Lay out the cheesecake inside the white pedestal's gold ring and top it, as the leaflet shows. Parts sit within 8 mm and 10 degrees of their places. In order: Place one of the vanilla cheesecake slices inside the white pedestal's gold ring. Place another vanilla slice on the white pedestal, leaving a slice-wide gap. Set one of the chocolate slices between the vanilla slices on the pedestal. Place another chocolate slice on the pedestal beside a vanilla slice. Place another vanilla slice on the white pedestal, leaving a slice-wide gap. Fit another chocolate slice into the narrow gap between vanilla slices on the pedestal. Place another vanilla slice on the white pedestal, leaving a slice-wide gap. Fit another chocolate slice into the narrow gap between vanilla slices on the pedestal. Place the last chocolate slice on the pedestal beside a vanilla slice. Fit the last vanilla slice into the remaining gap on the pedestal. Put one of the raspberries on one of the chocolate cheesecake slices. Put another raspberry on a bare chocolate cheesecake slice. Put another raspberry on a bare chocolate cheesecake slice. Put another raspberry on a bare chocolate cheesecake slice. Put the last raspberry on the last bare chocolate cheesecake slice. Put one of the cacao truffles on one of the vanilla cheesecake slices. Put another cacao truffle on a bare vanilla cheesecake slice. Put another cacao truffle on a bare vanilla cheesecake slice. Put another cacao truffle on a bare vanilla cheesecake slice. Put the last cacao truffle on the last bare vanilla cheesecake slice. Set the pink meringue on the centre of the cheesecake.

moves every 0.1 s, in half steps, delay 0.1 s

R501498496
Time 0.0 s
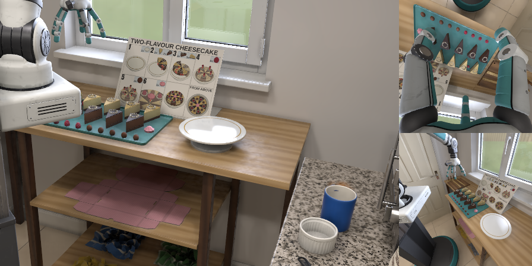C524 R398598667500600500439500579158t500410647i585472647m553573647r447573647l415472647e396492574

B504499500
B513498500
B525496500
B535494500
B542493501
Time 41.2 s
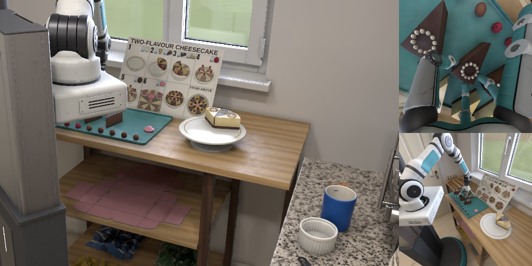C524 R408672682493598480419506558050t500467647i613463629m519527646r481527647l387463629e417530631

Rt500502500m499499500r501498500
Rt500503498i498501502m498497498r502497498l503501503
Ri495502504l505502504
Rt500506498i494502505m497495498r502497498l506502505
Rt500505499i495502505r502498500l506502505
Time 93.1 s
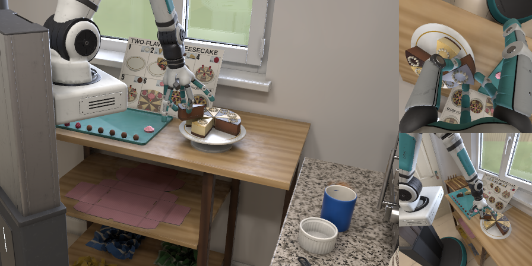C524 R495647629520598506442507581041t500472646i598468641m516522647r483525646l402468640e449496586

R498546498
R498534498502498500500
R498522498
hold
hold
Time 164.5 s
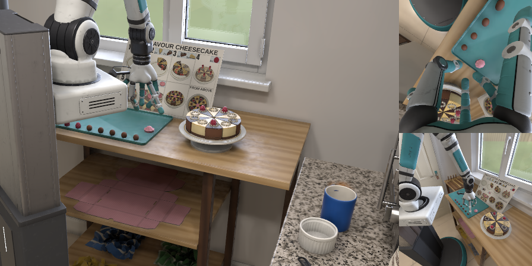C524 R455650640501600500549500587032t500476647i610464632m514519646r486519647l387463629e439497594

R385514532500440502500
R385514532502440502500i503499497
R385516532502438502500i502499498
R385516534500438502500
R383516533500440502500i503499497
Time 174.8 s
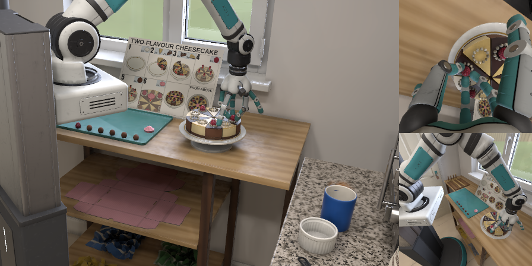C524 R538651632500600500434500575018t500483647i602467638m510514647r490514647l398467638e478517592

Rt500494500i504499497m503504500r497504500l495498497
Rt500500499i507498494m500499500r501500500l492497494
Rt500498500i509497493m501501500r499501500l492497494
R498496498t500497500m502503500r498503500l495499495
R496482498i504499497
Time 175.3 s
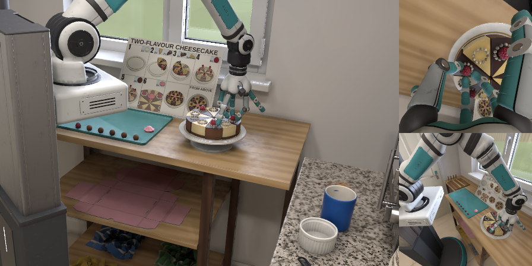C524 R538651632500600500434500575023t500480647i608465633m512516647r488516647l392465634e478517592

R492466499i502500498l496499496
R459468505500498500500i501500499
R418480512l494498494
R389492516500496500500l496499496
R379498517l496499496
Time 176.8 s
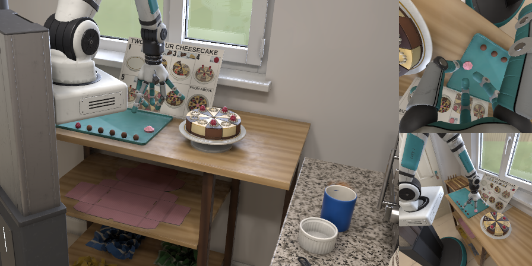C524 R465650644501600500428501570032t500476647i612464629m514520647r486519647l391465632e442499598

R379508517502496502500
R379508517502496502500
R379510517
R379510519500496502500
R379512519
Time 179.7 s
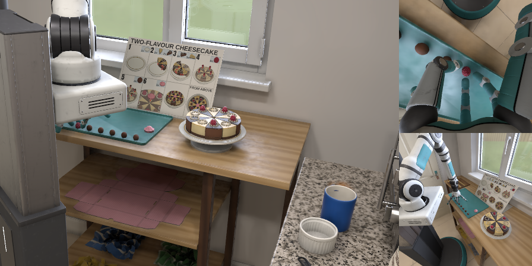C524 R399677655499600500424499565032t500476647i612464629m514520647r486519647l391465632e407518621

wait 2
Rt500503500m499498500r501498500
Rt500506500m496495500r503496500
Rt500509500m495493500r505493500
Rt500506500m493491500r507491500
Rt500506499m496495499r504495499
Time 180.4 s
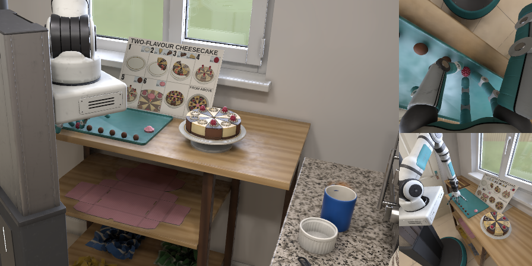C524 R399677655499600500424499565023t500482647i612464629m512516647r488516647l391465632e407518621

Rt500502499m499498499r501499499
Rt500506497i498501502m498498497r502498497l498499498
Rt500505497i495501504l500499500
Ri494502505m498497498l501500501
Ri494502505l501500501
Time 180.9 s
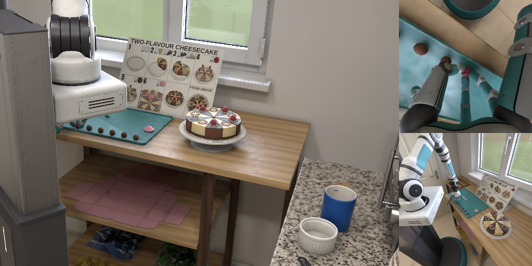C524 R399677655499600500424499565016t500485647i610464632m510513647r490513647l391465633e407518621

hold
Ri496501504l502501501
hold
R502496498
R502478498i501500499l504501503
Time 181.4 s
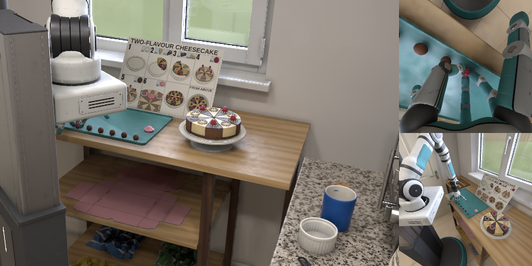C524 R399677655499600500424499565016t500485647i604466637m510513647r490514647l394466635e407518621

R504456497
R517428492
R538408489
R569412485
R593428480500502500500
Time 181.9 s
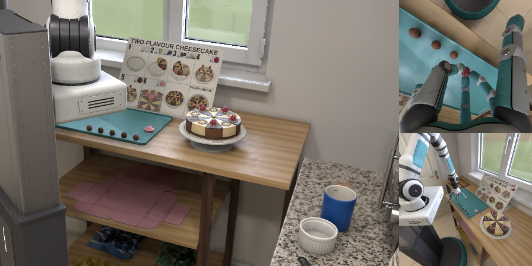C524 R403663654499600501424499565016t500485647i602467638m510513647r490514647l398467638e411507612

R610450476498504498500
R616466472
R620476473
R623482471500502500500
R623484471
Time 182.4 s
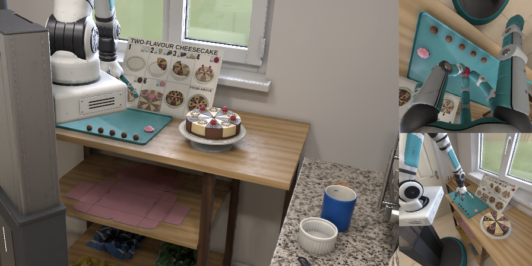C524 R431650648499600500425499566016t500485647i602467638m510513647r490514647l398467638e427498599

R623484471500504498500
R623484471
R623484471498502498500
R623484471498502498500
R622484473
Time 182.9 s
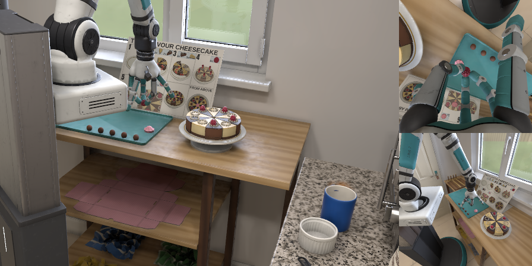C524 R467645641499600500427499568016t500485647i602467638m510513647r490514647l398467638e443496591

R623486471500502498500
R623488471498504498500
R616494472
R602500477
R569506483
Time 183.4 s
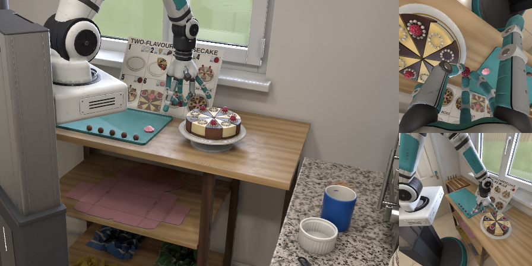C524 R495642634499600500428499570016t500485647i602467638m510513647r490514647l398467638e454499589

R535510490
R513508496
hold
R500498498500502498500
hold
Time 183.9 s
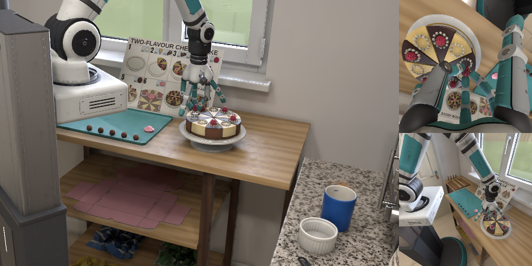C524 R505644632500600500428500570016t500485647i602467638m510513647r490514647l398467638e459501589

hold
Rt500503499m497497498l501500500
hold
hold
R498518498502498500500
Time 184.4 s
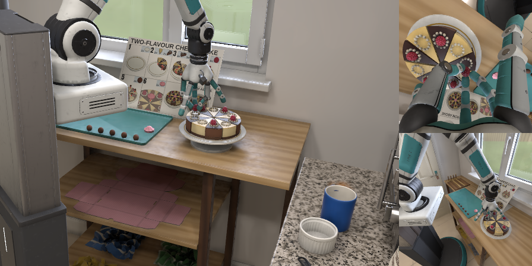C524 R505644632500600500429500570016t500485647i602467638m509513647r490513647l399467638e459501589

R498534498
R498534498
R500522498
R498510498
hold
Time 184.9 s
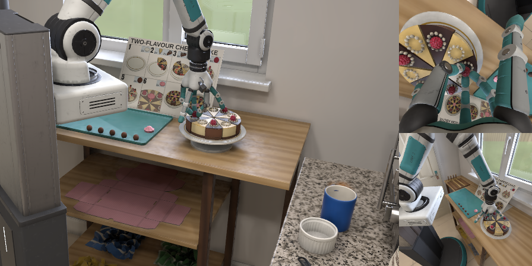C524 R505651633500600500428500570016t500485647i602467638m509513647r490513646l399467638e462505592

hold
hold
R501500496t500502499i502499498m499498499r501499500
R502502496t500501500i501500500m500499500r500499500
Rt500499500m500501500r500501500
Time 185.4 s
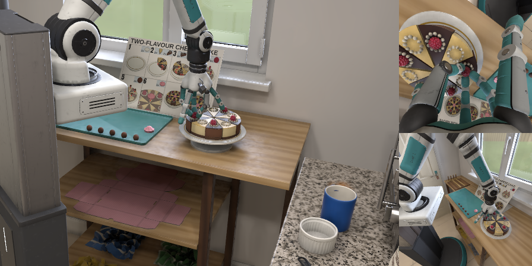C524 R505651632500600500428500569016t500485647i601467639m509513647r490514647l399467638e462505592

Rt500499500m501501500r500501500
R498498498t500499500m501501500r499501500
Rt500498500m501502500r499501500
Rt500495500m503504500r497504500l499500500
Rt500494500i505498496l494498496
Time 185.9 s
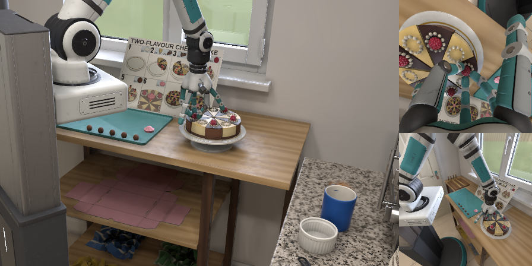C524 R505652633500600500428500570022t500482647i603467638m511515647r489515647l399467638e463505592

Rt500496500i508497494r499502500l492498494
Rt500499499i508497493m500501500l492498493
R500496498t500498499i506498495m501502500r499502500l494498495
R500486498l496499496
R498472498i504499496l497499498
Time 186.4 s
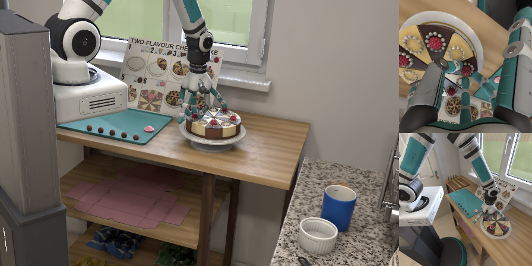C524 R505651633500600500428500570029t500477647i610464632m513519647r487518647l389464631e463505592

R478464501i502499498
R441464507
R407476514
R391494518
R387510520
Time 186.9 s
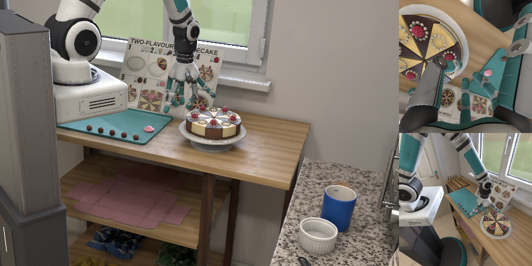C524 R491644635501600500428500569032t500476646i613463629m514520647r486519647l387463629e454499590

R386518522
R387522520
R385522518
R385522518
R385522520
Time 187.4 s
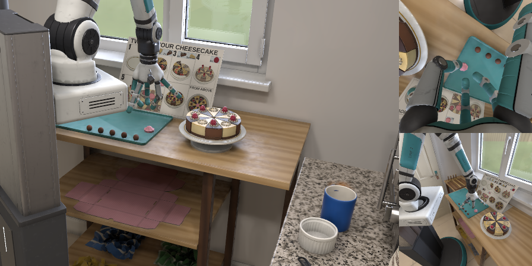C524 R461649641501600500428501570032t500476646i613463629m514520647r486519647l387463629e441498595

R387522520
R387522520
R385524520
R384526522
R391528520
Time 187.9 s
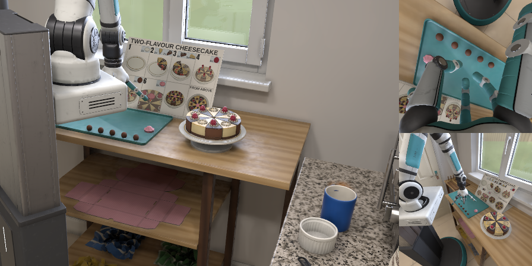C524 R427656648501600500428501570032t500476646i613463629m514520647r486519647l387463629e424501605

R401530518500502502500
R424528512
R455522508
R479516503
hold
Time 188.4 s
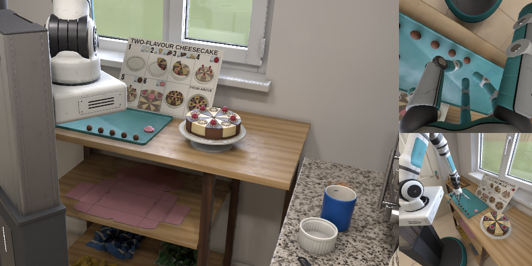C524 R410663651501600500429501570032t500476646i613463629m514520647r486519647l387463629e415507612

hold
hold
hold
hold
R500522498
R500546498
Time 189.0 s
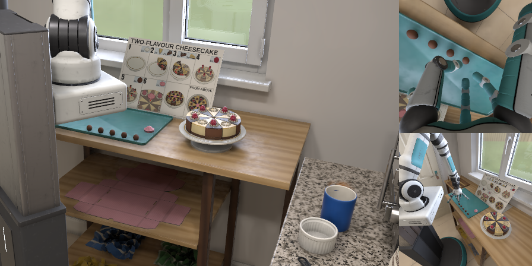C524 R410664651500600500429500570032t500476646i613463629m514520647r486519647l387463629e415508613

R500554498
R500548498502498500500
R502536496
R502522496
R500510498
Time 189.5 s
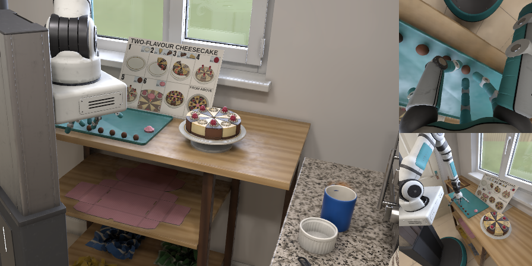C524 R410676651500600500428500570032t500476646i613463629m514520647r486519647l387463629e414516621

hold
hold
hold
Rt500503500m498496499r503496499
Rt500507500m496493499r505494499
Rt500510500m494491500r506491500
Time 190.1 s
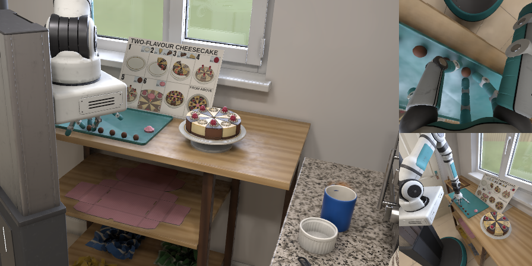C524 R410677651500600500428500570026t500479646i613463629m512517646r488517646l387463629e414517622

Rt500507500m497495500r503495500
Rt500503498i498501501m498497498r502497498l502500501
Ri496501503l504501503
Ri496502504l504501504
Ri495502504m499499499r501499499l506502505
